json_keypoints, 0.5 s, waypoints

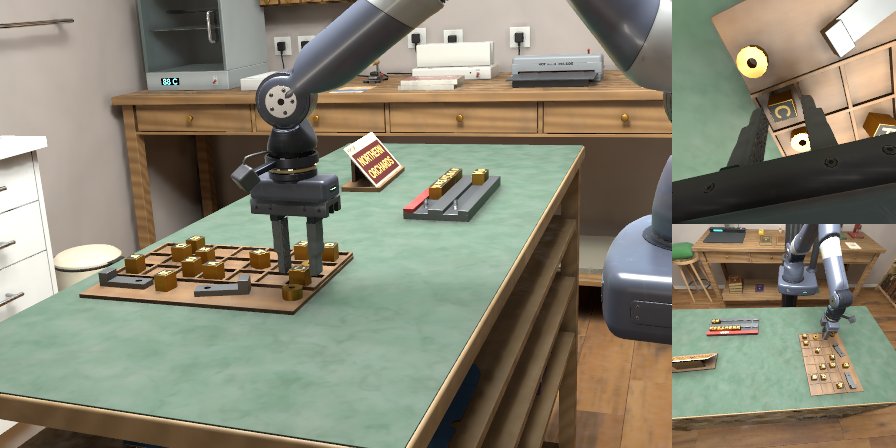R 559 160 894, 0 0 -100, 100 3 0, 36. Base. Camera 13 1096 1243, 45 -86 -26, -89 -45 -6
{"arm": {"points": [558.9, 160.5, 1014.1, 530.6, 159.3, 894.2, 586.6, 161.1, 894.1]}, "base": [0.0, 0.0, 0.000]}

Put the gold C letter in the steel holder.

{"arm": {"points": [558.9, 160.8, 1011.3, 548.5, 160.1, 891.3, 568.6, 160.7, 891.3]}, "base": [-0.1, 0.1, 0.000]}
